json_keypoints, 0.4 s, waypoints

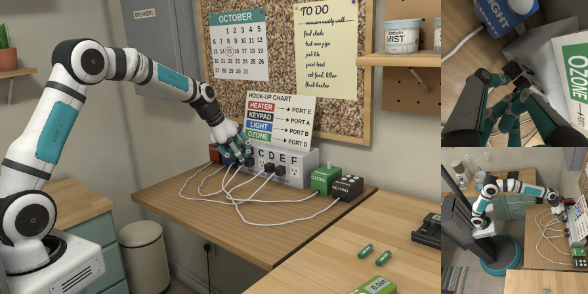R 731 -125 77, 35 -27 -90, -20 -96 21, 29, tips 0 -26 145, -20 7 93, 12 17 146, -12 16 147, 13 4 122. Camera -284 -790 522, 77 56 -32, 56 -82 -10
{"arm": {"points": [689.0, -92.5, 184.7, 736.0, -101.2, 72.0, 726.3, -147.8, 82.0], "thumb": [0.0, -26.3, 144.8], "index": [-20.0, 6.7, 92.9], "middle": [11.7, 16.7, 146.4], "ring": [-11.9, 16.4, 146.7], "little": [12.8, 4.2, 122.2]}}

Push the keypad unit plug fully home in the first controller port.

{"arm": {"points": [685.0, -93.4, 185.2, 735.0, -97.4, 71.9, 721.8, -156.0, 84.8], "thumb": [0.0, -30.8, 147.3], "index": [16.5, -5.3, 140.9], "middle": [17.7, 24.2, 146.4], "ring": [-17.9, 24.4, 146.7], "little": [-26.1, -8.8, 145.7]}}
